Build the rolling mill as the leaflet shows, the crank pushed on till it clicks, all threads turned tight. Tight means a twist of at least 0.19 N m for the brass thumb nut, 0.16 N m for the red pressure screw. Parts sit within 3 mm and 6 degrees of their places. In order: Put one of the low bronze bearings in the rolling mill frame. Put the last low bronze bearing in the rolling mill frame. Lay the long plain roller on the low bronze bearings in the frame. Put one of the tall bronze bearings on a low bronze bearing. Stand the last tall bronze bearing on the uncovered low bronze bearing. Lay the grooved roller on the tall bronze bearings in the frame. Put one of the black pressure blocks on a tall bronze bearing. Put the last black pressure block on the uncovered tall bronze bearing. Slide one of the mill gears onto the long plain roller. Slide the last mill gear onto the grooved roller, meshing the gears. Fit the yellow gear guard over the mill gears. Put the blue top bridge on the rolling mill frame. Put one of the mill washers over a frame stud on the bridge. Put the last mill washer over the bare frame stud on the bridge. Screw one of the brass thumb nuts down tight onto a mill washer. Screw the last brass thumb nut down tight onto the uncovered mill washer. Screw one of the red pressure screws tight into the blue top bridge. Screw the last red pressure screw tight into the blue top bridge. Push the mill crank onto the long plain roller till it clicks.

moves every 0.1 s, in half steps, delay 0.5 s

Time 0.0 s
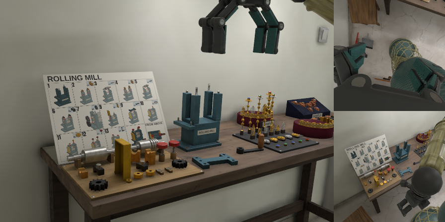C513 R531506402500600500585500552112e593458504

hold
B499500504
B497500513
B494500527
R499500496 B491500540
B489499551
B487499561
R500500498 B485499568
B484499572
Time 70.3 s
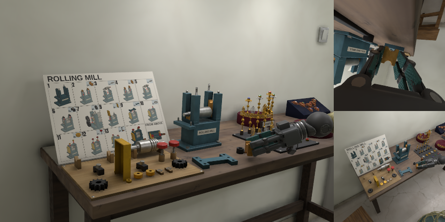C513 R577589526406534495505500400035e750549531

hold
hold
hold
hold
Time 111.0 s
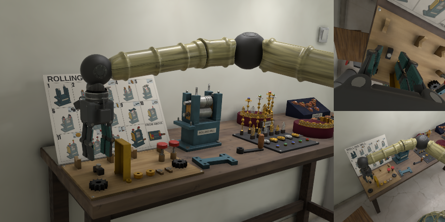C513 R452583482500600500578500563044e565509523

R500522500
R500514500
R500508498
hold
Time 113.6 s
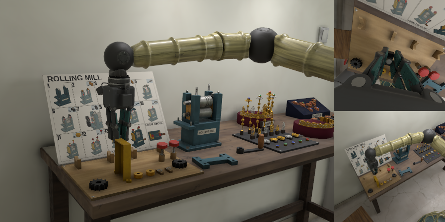C513 R467573498500600500579500561017e579504536

R566444570
R568444570500502498500
R566446570500502498500
R566446570e569496525
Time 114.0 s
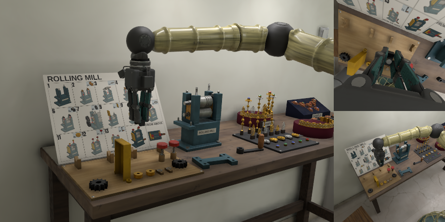C513 R481561513500600500580500559017e595499546

R566446570500502498500
R566446570
R566446568502504500500
R563450567
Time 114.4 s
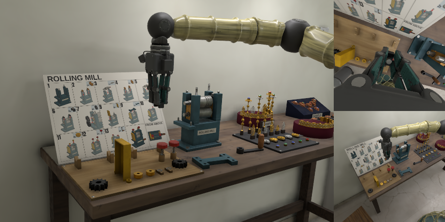C513 R498548531500600499582501558017e616495555

R554468558
R542490548500502498500
R529516532
R520530521
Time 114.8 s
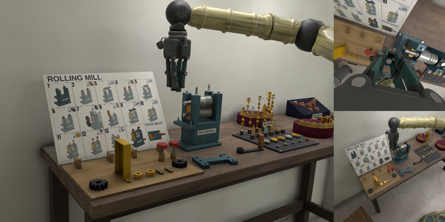C513 R510538544500600499582501557017e628494559

R509534509
R505528503
R502520500
R502512498
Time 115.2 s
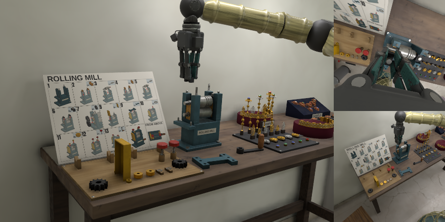C513 R522534557500600499584500555017e641495562

hold
hold
hold
hold
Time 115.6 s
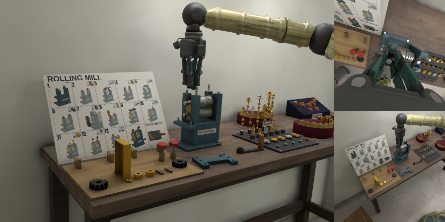C513 R523540559500600500584500555017e643498563

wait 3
R500506498500500502500
R500512498
R500516498
R500514498
R500512498
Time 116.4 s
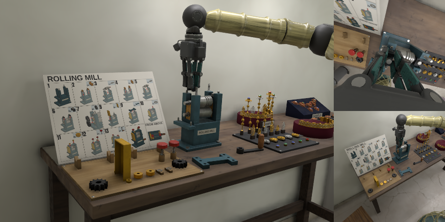C513 R524541558500600500584500555017e643498563

R500510498
R500510498e503514504
R500508498e503514504
R500504498e504504501
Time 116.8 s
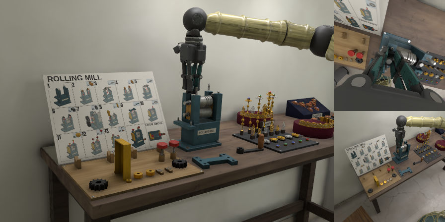C513 R523544558499600500583501555017e644499564

hold
hold
hold
R500498498500502500510
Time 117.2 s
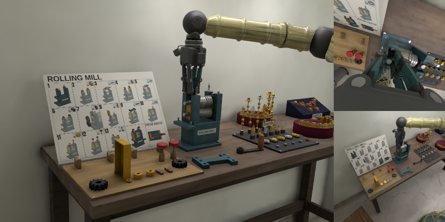C513 R523547558499600500584501555017e644501564

R500498498500502500507
hold
hold
hold
hold
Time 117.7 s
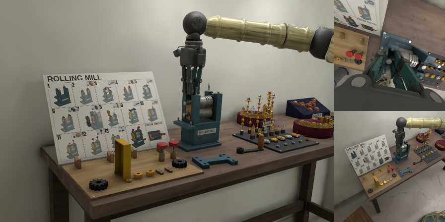C513 R523547558499600500584501555017e644501564

R500486498
R500470498500500500540
R500452498500500500540
R500446498500500500540
R497454494500500500524
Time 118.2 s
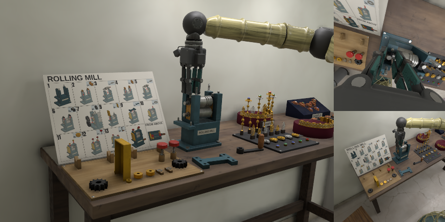C513 R523547558499600500584501554025e644501564

R494468489
R484486476495500497500
R473500460493500495500
R460514438489500492500
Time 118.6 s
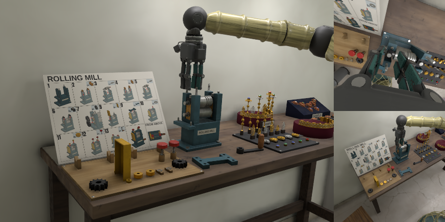C513 R523541558499600499584501554048e644499564

R449520419486498490500
R443522408484498488500
R442522406482500489500e422506478
R442524406482500489500e421512476
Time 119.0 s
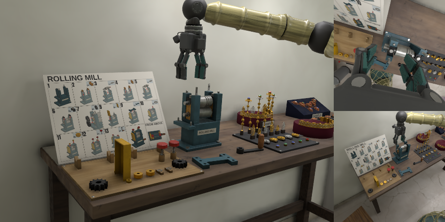C513 R522534556500600498584501554072e641496562

R441524408484500488500
R440524406484500488500
R440524406482500491500
R443522408482500491500
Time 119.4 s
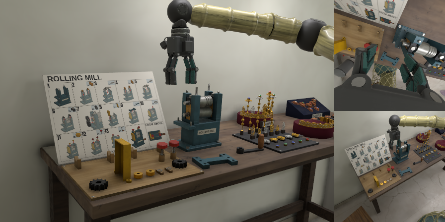C513 R512538540507599488584501555072e627494559

R443524410482500489500
R441524408482500489500
R440524406482500489500
R442522406482500491500
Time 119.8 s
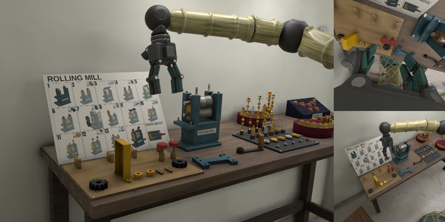C513 R497544517517595475584500555072e604497551

R443524408482500491500
R443524408484502488500
R441524408484502488500
R441522408482500491500
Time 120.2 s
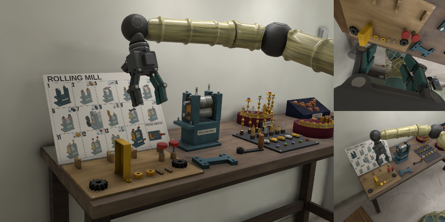C513 R486549500524590464584500555072e591500544

R445524412482500491500
R456530426487500492500
R465538443491500493500
R478554465493500497500
